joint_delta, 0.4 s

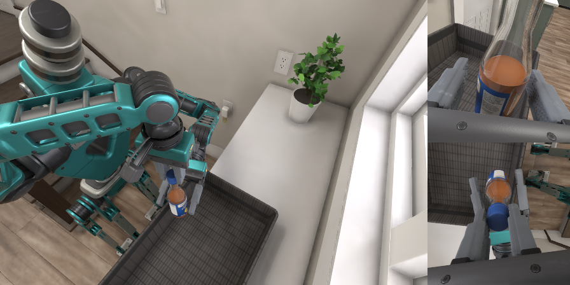R joints 147 9 -124 76 -31 91 125, 421 -40 1185, 0 0 -100, -97 -25 1, 26. L joints 51 31 -47 119 -103 44 -8, 426 -58 1068, 24 -95 -21, -97 -25 0, 74. Torso joints 155. Camera 620 -225 1606, -30 56 -77, 87 49 1

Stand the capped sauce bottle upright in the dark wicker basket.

R501499501499500501499474 L494514507510507500499504
